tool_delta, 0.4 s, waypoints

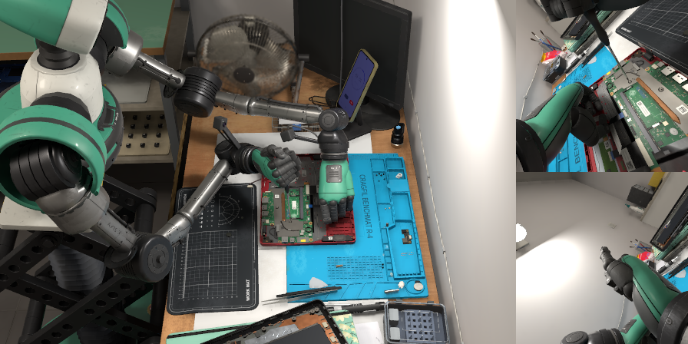R 45 1022 1163, 93 -38 2, -3 -13 -99, 0, tips 54 100 77, 23 46 56, 5 45 53, -12 42 46, -29 41 43. L 86 1237 1176, 0 100 1, 3 -1 100, 1, tips 18 -35 106, 18 -60 107, 7 -44 74, -10 -40 65, -21 -39 59. Base. Camera 1246, -4 68 73, 100 6 0

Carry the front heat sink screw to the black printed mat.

R497497498505501502500t501500500i499502499m500502499r500502499l500501500 L501501506499500500502t500500500i499497504m500500501r500500500l501501499 B500500500
